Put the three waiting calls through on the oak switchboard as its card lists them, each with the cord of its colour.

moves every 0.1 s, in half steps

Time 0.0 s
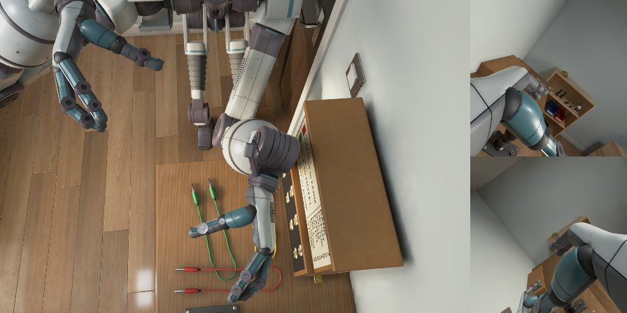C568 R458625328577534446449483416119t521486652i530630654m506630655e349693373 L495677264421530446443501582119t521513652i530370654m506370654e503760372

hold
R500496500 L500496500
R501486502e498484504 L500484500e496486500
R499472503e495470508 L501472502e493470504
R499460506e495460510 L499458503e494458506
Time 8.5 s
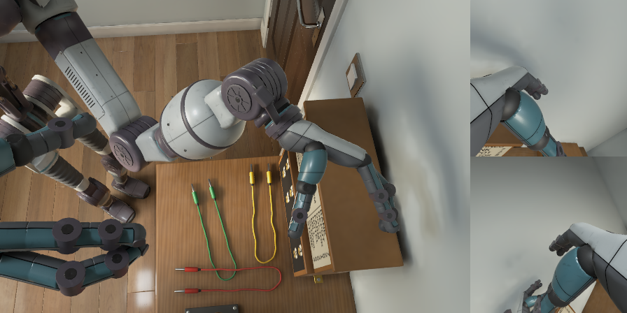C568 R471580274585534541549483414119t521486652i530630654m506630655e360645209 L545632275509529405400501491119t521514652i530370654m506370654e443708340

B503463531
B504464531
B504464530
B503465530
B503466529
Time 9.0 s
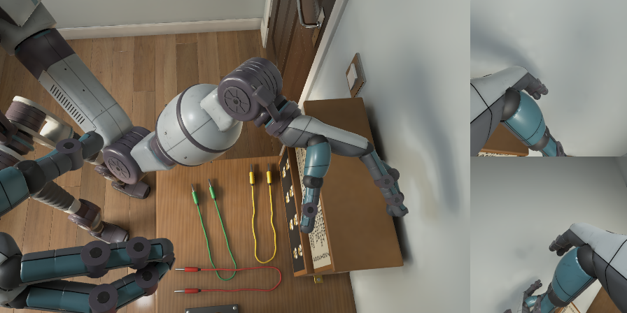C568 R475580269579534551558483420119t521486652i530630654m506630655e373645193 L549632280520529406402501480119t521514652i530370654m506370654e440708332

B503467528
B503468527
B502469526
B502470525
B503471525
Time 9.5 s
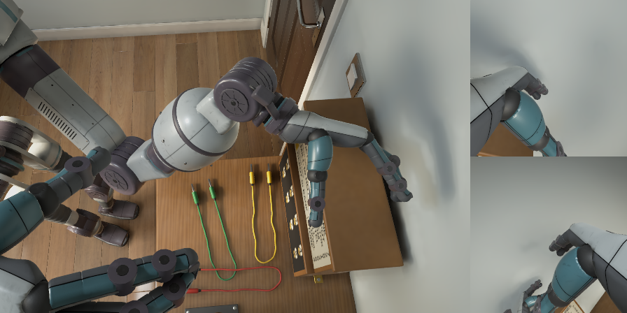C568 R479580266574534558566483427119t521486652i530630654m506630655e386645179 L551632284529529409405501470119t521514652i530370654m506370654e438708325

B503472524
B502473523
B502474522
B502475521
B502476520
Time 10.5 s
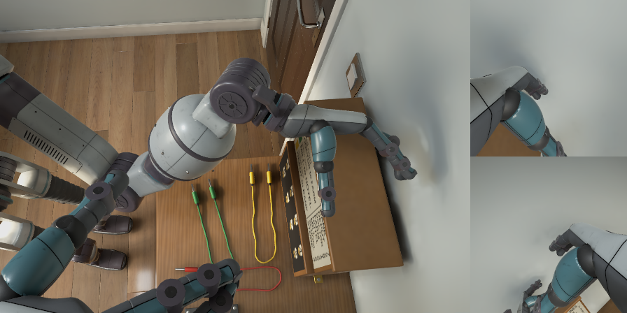C568 R487580262564534569576483437119t521486652i530630654m506630655e407645162 L555632290542529414410501456119t521514652i530370654m506370654e437708314

B501484513
B501486512
B501487511
B501489509
B501490508
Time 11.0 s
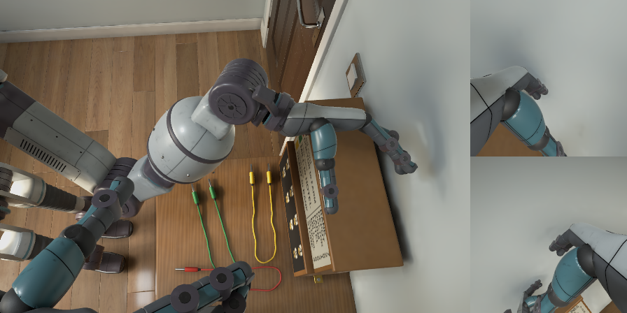C568 R489580261562534571578483440119t521486652i530630654m506630655e414645158 L556632292545529416412501453119t521514652i530370654m506370654e437708311

B501492507
B501493506
B500494505
B500496504
B500498502
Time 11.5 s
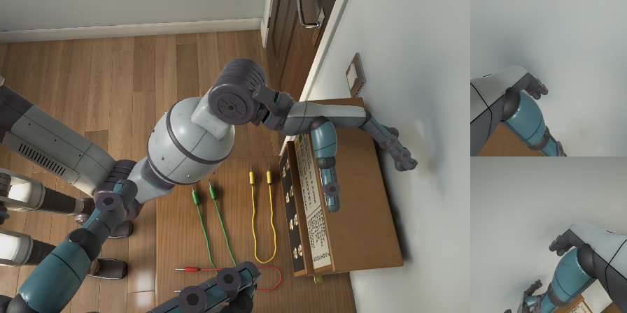C568 R490580261560534572579483442119t521486652i530630654m506630655e417645156 L557632293547529417413501451119t521514652i530370654m506370654e437708309

hold
hold
hold
Li499500500m500506500
Li496500500m500535495
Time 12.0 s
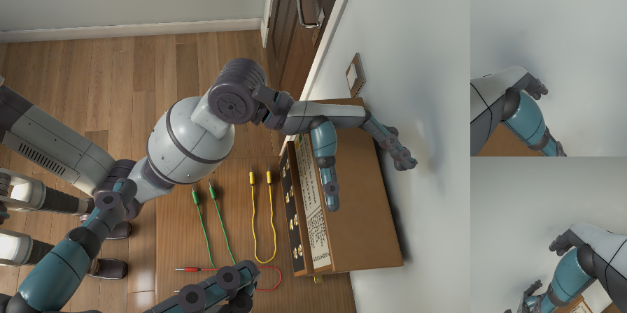C568 R490580261560534572579483442119t521486652i530630654m506630655e417645156 L557632293547529417413501451119t521514652i529370654m506374654e437708309

Li494500499m501565470
Li493500499m502563449
Lm503538447
Lm502513467
hold
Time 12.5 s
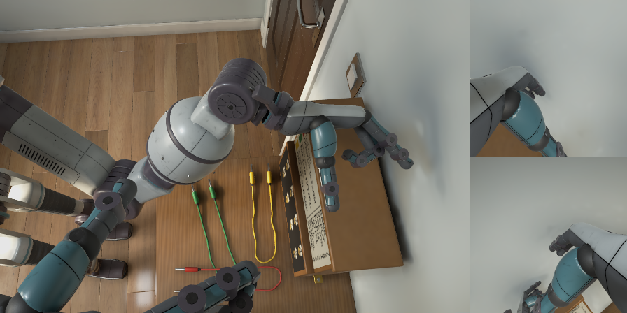C568 R489580261560534572579483442119t521486652i530630654m506630655e417645156 L557632293547529417413501451086t521514652i522370653m508445595e437708309

Lm500501496
hold
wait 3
L486516497504510502500t500497501i500510502e506522541
L470536493507522503500t500494501i500514502e509542584
L460552492509530504500t500491501i500515501e507552606
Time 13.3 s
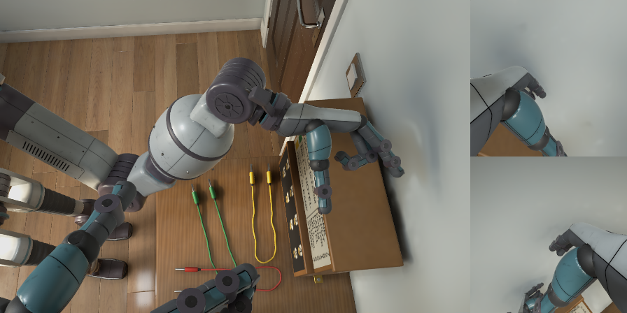C568 R489580260560534572579483442119t521486652i530630654m506630655e417645156 L553636291541532415410502457078t522511653i522379654m508446593e438713317

L452556490512534504500t500490500i500512500e506546613
L448562488512538504500t500489500i500510500e503540620
L448564485512538504500t500489500i500510496e502532621
L448560485514538503500t500489500i501511491e501522619
L448562485514540503500t500490500i502510486e500516618
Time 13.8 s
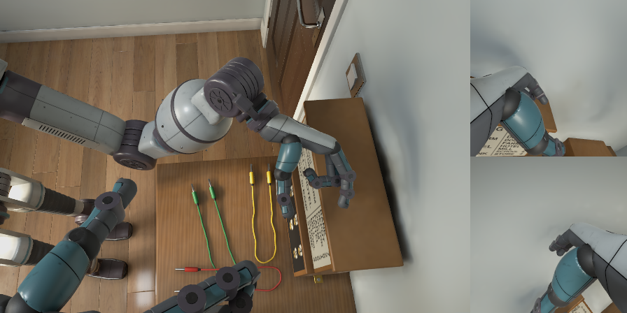C568 R489580261560534572579483442119t521486652i530630654m506630655e417645156 L539652287512543411401502487052t522494653i522399650m508446593e438723347

L447564486513540502500t500490494i502509485e496508615
L449564486513538502500t501489487i502509490e495500611
L449562486512538500500t502490483i502509495e497492605
L450566484512538500500t501492486i501509499e497488594
L452566483513538499500t501492492i501505500e496494561
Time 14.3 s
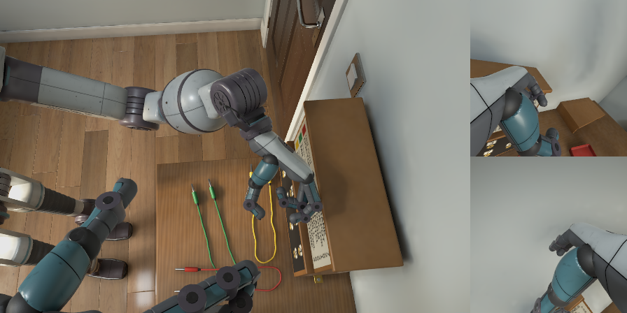C568 R490580261560534572579483442119t521486652i530630654m506630655e417645156 L524670283483554418402501521028t524478637i525414635m508446593e437723375

L453564482512538497500t500490497i500503500e493500528
L455568481512538497500t500496501
L457570480511538495500t500499501i501506498m500500498
L460570480513536494500t500501499i500501500m500500499
L461572482513536494500t500497498m500500501
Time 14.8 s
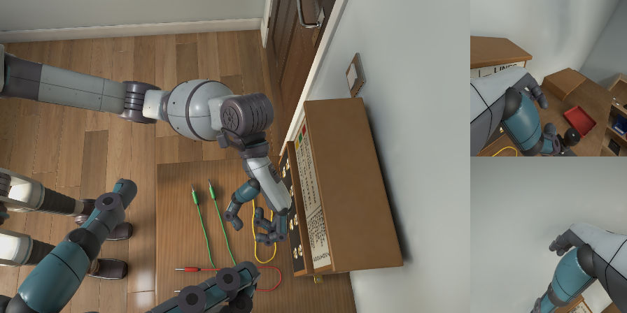C568 R490580261560534572579483442119t521486652i530630654m506630655e417645156 L511688279460564435415501552018t524471635i526420634m508446592e435724379

L462572481512536493500t501496498i500501500m500500501
L464574480509536492500t501491497i501507497m500500497
L468574478509536492500t500498500i500499500m500499500
L470576478511536491500m500500501
L473576479510536489500
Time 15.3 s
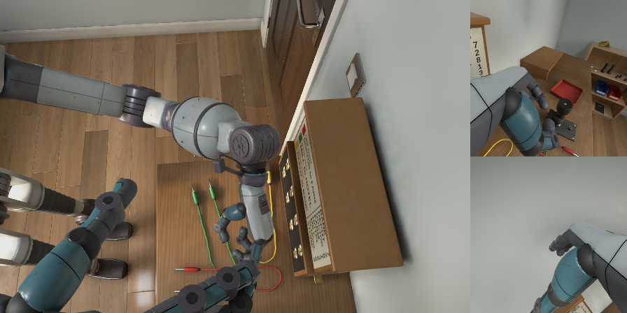C568 R489580261560534572579483442119t521486652i530630654m506630655e417645156 L501709274447573457437500578013t524465633i526419635m508445592e434725377

L476578480507536489500e510486505
L477578481507536489500e513484506
L478578483507534489500
L476580480504534488500
L477578479504534488500
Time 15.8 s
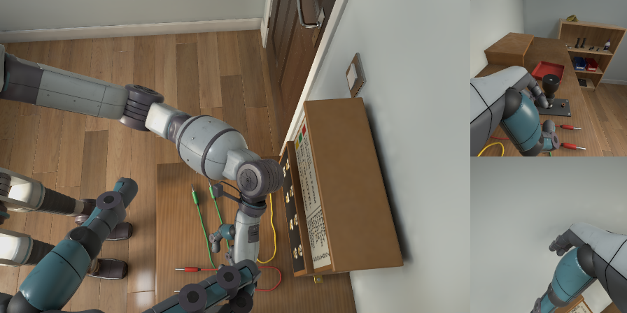C568 R490580261560534572579483442119t521486652i530630654m506630655e417645156 L494730270445581480466500594014t524466633i526418635m508446593e436724374

L480578482504534488500
L481578484503534486500
L487568490502530487500
L494552494501522490500
L498528497501512494500
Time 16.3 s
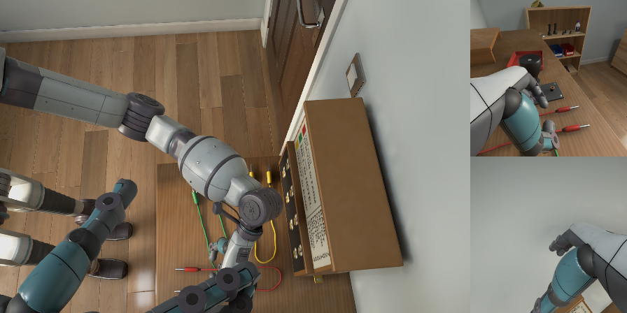C568 R490580261560534572579483442119t521486652i530630654m506630655e417645156 L490749267451587497494500600014t524466633i526418635m508446593e436725368

L499510498
hold
hold
L479518504500502500500
L458536507500504500500
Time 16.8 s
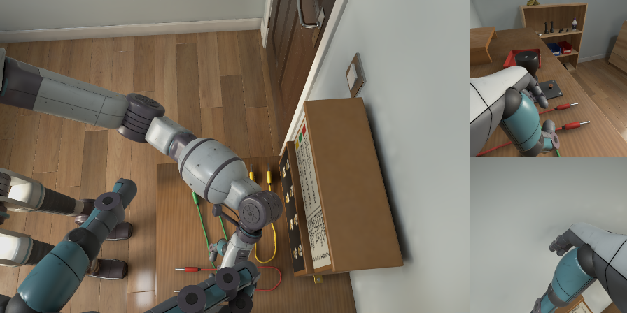C568 R490580261560534572579483442119t521486652i530630654m506630655e417645156 L489752267452588498496500600014t524466633i526418635m508446593e436725368

L445548510500504500500
L450544510500504500500
L462544507
L478542502
L491536501
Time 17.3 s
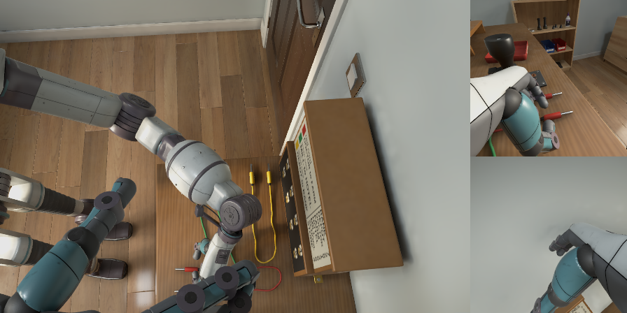C568 R489580261560534572579483442119t521486652i530630654m506630655e417645156 L477764269452588500499500600014t524466633i526418635m508446593e427733372

L497528499500502500500
L500520493
L500514488
hold
L501502497
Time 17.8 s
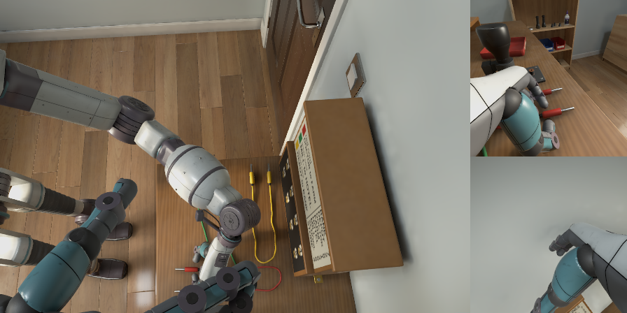C568 R490580261560534572579483442119t521486652i530630654m506630655e417645156 L477769268451587500500500600014t524466633i526418635m508446593e427734370

hold
hold
L500504500
L500506500
hold
hold
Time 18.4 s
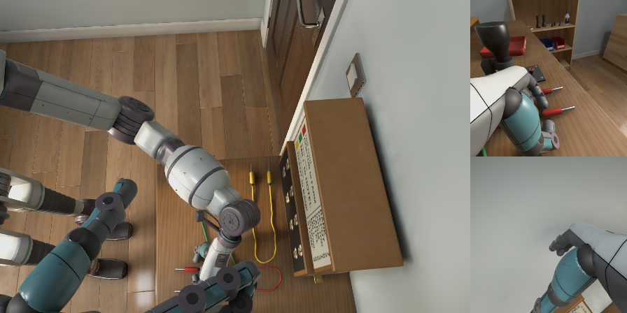C568 R490580261560534572579483442119t521486652i530630654m506630655e417645156 L477770268452588500500500600014t524466633i526418635m508446593e426734370

hold
L500504500
L500506500
L500506500
hold
hold
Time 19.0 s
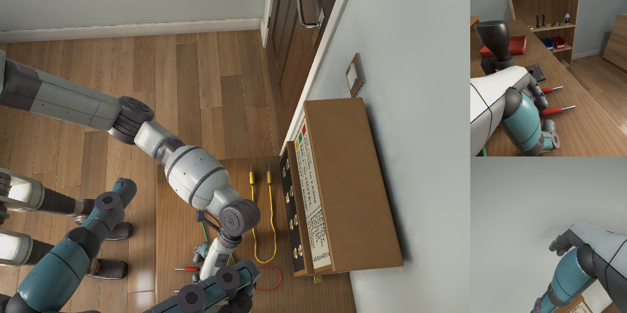C568 R489580261560534572579483442119t521486652i530630654m506630655e417645156 L477770268452588500500500600014t525466633i526418635m508446593e426734370

Lt499499500i500501500
L500506500t499495500i500505500
hold
L500504500i500505500
Li500505500
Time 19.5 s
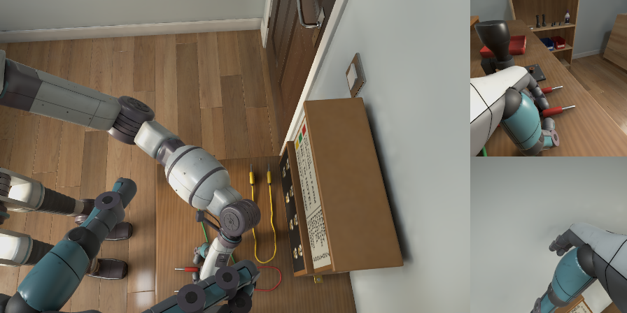C568 R489580261560534572579483442119t521486652i530630654m506630655e417645156 L477771268452588500500500600008t525463633i526422635m508446593e427734370

hold
Lt499498500i500505500
Li500505500
Lt499497501
Lt499496501i500505500
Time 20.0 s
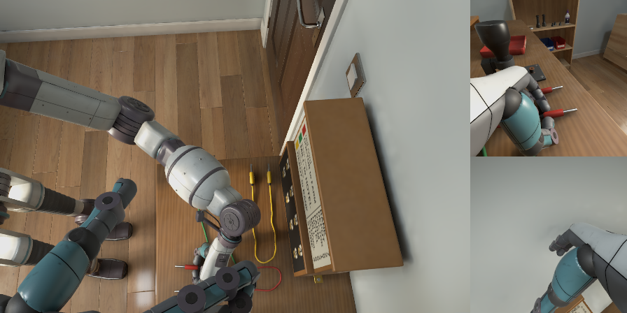C568 R489580261560534572579483442119t521486652i530630654m506630655e417645156 L477771268452588500500500600003t525461633i527429635m508446593e427734370

Lt499498500i500502499
L497504499t500493497i502507496m500500497
Lt501488494i503512492m500501496
Lt501487494i503513492
Lt501486494i502514493m500500496
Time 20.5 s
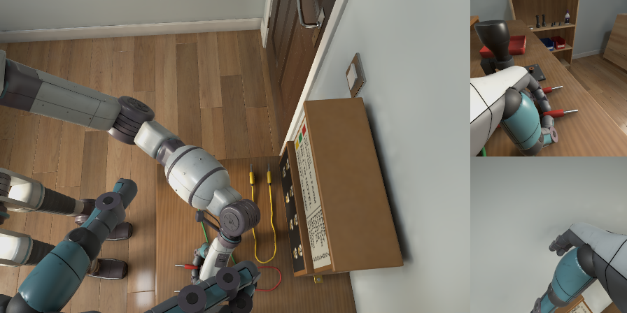C568 R490580261560534572579483442119t521486652i530630654m506630655e417645156 L477771268452588500500500600000t525459632i529431634m508447590e426735370

L500500500m500500496
L500494500m500500496
L500484500500498500500m500500496
L500476500501492502500t502489495i500509495m500500496
L499472503503484501500t502493497i499505497m500500496
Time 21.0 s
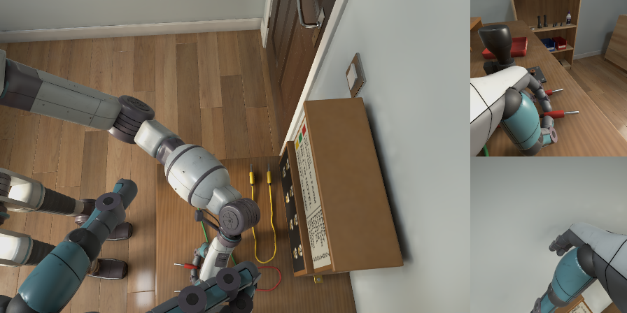C568 R490580261560534572579483442119t521486652i530630654m506630655e417645156 L477768268451587499497499600000t524459633i530432635m508446583e426734371

L500468504504474500500m500500496
L500464507504466500500i499506497m500499497
L504464514506462501500t501491496i500508496
L507466519506462501500t502489495i501509495m500498499
L507466524506462501500t502488494i502510494
